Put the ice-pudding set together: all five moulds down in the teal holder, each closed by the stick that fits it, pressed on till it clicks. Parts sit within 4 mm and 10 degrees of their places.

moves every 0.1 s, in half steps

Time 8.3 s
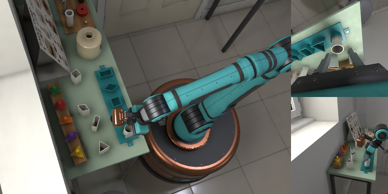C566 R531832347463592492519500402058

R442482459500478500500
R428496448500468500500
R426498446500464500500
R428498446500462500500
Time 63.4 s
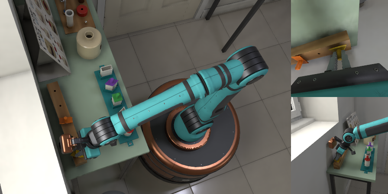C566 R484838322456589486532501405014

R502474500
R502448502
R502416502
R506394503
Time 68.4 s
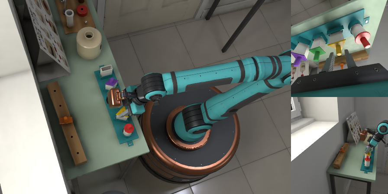C566 R523828364455589488526500403033

R394478481500522500500
R374488479500530500500
R368494478500532500500
R368496478500532500500
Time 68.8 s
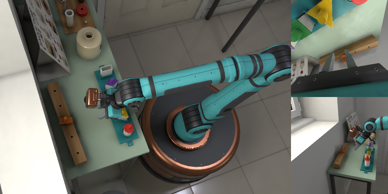C566 R500826360454589496509500400033

R370498479500532500500
R374500479500532502500
R384502481500530502500
R407506483500524502500
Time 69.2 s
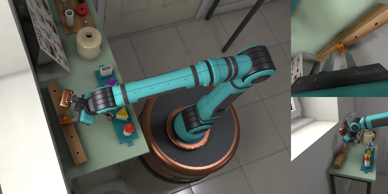C566 R478827356455589505489500401033

R435508490500516502500
R467506494502508502500
hold
hold
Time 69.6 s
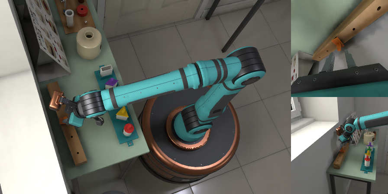C566 R471828355454589508484500401033

R504496501500500500500
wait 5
R504496501
hold
hold
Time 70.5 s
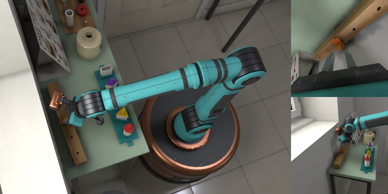C566 R471828356455589508484500401033

R498518500
R494538499
R490552500
R491546503
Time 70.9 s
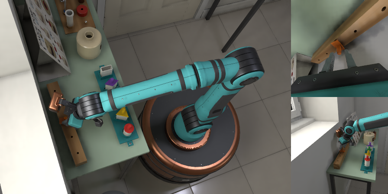C566 R470834355455589508484500401033

R495530503
hold
hold
hold
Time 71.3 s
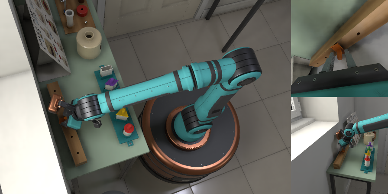C566 R469838356455589508484500401033

R502496498500500500474
hold
hold
hold
R504492501
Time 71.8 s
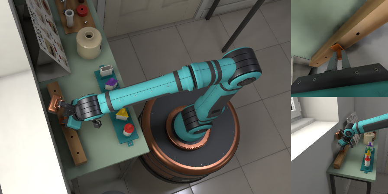C566 R469838356455589508484500401014

R504470501
R504442501
R502406500
R507384505
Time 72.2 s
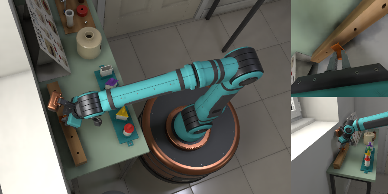C566 R470830356455589508484500401014

R521386530500498502500
R540406560500494502500
R559442590500492502500
R569472604500490500500
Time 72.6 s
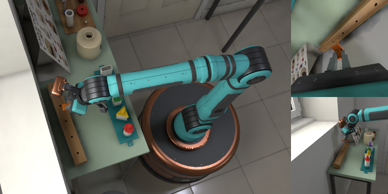C566 R475812364454588506487500401014

R574492611500490500500
R576498611500490500500
R575498613502490500500
R575498613502490500500
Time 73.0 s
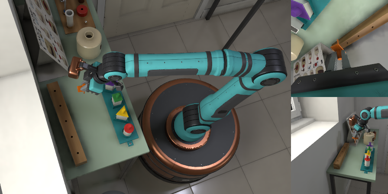C566 R488812384453588502493499400014

R575498613502488498500
R575500613500488498500
R574502609500490498500
R567508601502492500500
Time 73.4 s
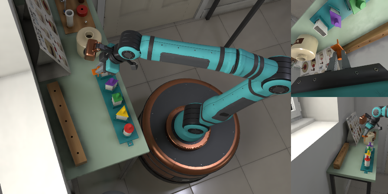C566 R501812404454589499501499400014

R551518578502492500500
R534526551
R516524523
R506512509
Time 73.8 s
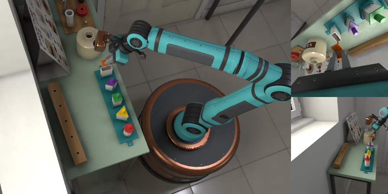C566 R508816415453588497505499400014

hold
hold
hold
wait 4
R502514502
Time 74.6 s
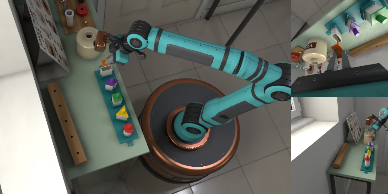C566 R508817415454589498504500400014

R502528502
R502546502498500498500
R502550502
R502550502
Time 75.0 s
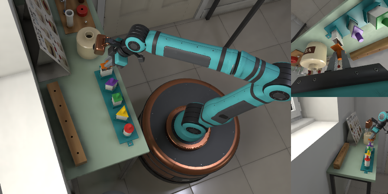C566 R508825416455589497504499400014

R502542500
R502532500
R502526500
R502520500
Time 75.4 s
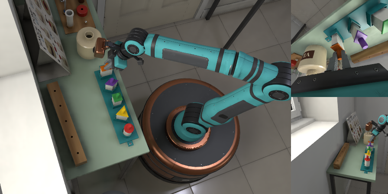C566 R508830416454589497504499400014

R502516500
hold
R502506500
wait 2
R502502500500500500530
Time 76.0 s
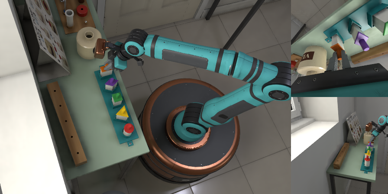C566 R508831416454589497504499400014

R502500500
hold
R502490500
R504470501
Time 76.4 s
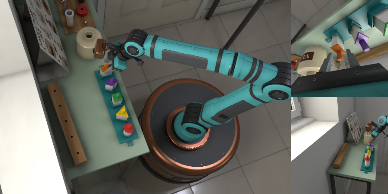C566 R508831416454589497504499400044

R506444501
R514412502
R520390502
R532384502
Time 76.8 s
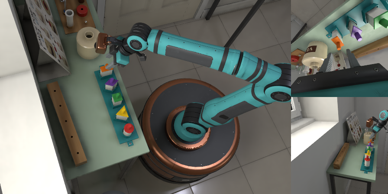C566 R510818416454589497504499400044

R538390503
R538414503
R530438503
R518468501
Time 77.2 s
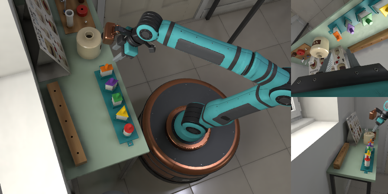C566 R516803416454589497504499400044

hold
hold
hold
hold
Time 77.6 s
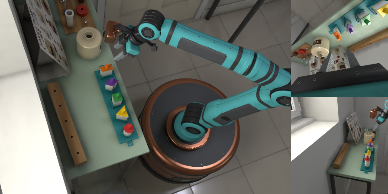C566 R517800416454589497504499400044

hold
hold
hold
hold
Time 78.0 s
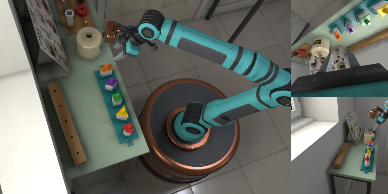C566 R517800416454589497504499400044

hold
hold
hold
hold
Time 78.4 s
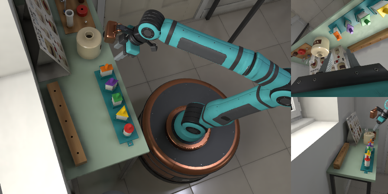C566 R517800416454589497504499400044

done
